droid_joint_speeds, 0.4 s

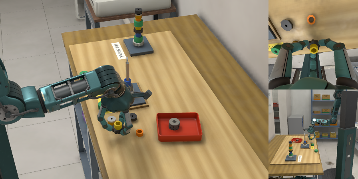R joints -63 3 94 30 -70 131, 202 349 61, -1 -1 -100, 32 -95 0, 33, tips 0 -24 152, 23 13 152, -21 12 152. Torso joints 817. Base. Camera 878 -333 962, -52 59 -62, 75 67 0

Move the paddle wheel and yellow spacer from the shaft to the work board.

[0.00, 0.00, -0.07, 0.01, 0.07, -0.04, 0.87, 0.000, 0.000, 0.000, 0.000, 0.000, 0.000, 0.000, 0.000, 0.000, 0.000, 0.000, 0.000, 0.000]
